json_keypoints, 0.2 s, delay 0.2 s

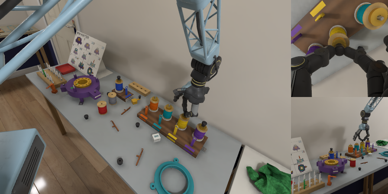R 339 -679 146, 5 -2 -100, 100 -7 5, 14, tips 0 -20 174, 30 95 176, 0 18 177, -30 95 176. Base. Camera -113 -321 645, 75 -22 -63, -22 -97 8
{"arm": {"points": [332.7, -676.7, 265.9, 322.0, -678.1, 145.2, 356.3, -680.5, 147.1], "thumb": [0.0, -19.9, 174.4], "index": [30.3, 94.8, 176.1], "middle": [0.0, 17.9, 176.6], "ring": [-30.3, 94.7, 176.1]}, "base": [0.0, 0.0, 0.000]}

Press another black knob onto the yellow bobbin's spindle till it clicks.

{"arm": {"points": [332.8, -676.9, 266.1, 316.9, -678.1, 145.1, 361.3, -681.2, 147.5], "thumb": [0.0, -25.7, 174.8], "index": [30.3, 94.9, 176.0], "middle": [0.0, 23.3, 177.3]}, "base": [-0.1, 0.0, 0.000]}
